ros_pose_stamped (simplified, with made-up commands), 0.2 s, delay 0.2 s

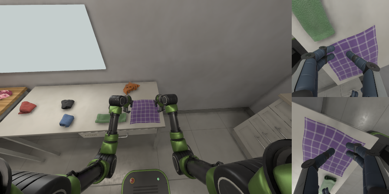R 599 -129 899, 12 6 -99, -89 -44 -13, 27, tips 0 -23 145, 12 22 146, -12 22 146. L 603 108 900, 12 -7 -99, 87 -47 14, 28, tips 0 23 145, 12 -22 146, -12 -22 146. Base. Head -3 49. Camera 113 -4 1600, 66 -3 -75, -5 -100 0
right_pose: {position: {x: 0.5987, y: -0.1288, z: 0.8991}, orientation: {x: -0.849, y: 0.524, z: -0.035, w: 0.057}}
right_gripper: {position: 0.0272}
right_thumb: {thumb_x: 0.0000, thumb_y: -0.0225, thumb_z: 0.1451}
right_index: {index_x: 0.0115, index_y: 0.0219, index_z: 0.1465}
right_middle: {middle_x: -0.0115, middle_y: 0.0217, middle_z: 0.1463}
left_pose: {position: {x: 0.6031, y: 0.1079, z: 0.8996}, orientation: {x: 0.856, y: 0.512, z: 0.035, w: 0.059}}
left_gripper: {position: 0.0283}
left_thumb: {thumb_x: 0.0000, thumb_y: 0.0234, thumb_z: 0.1451}
left_index: {index_x: 0.0115, index_y: -0.0221, index_z: 0.1463}
left_middle: {middle_x: -0.0115, middle_y: -0.0219, middle_z: 0.1465}
base: {forward: 0.0000, left: 0.0000, turn_left: 0.000}
head: {pan: -0.049, tilt: 0.849}

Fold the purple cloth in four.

right_pose: {position: {x: 0.6735, y: -0.1246, z: 0.8817}, orientation: {x: -0.852, y: 0.522, z: -0.015, w: 0.022}}
right_gripper: {position: 0.0271}
right_thumb: {thumb_x: 0.0000, thumb_y: -0.0221, thumb_z: 0.1451}
right_index: {index_x: 0.0115, index_y: 0.0219, index_z: 0.1464}
right_middle: {middle_x: -0.0115, middle_y: 0.0210, middle_z: 0.1464}
left_pose: {position: {x: 0.6774, y: 0.0906, z: 0.8822}, orientation: {x: 0.862, y: 0.506, z: 0.016, w: 0.024}}
left_thumb: {thumb_x: 0.0000, thumb_y: 0.0234, thumb_z: 0.1450}
left_index: {index_x: 0.0115, index_y: -0.0222, index_z: 0.1463}
base: {forward: -0.0001, left: 0.0001, turn_left: 0.000}
head: {pan: -0.051, tilt: 0.851}
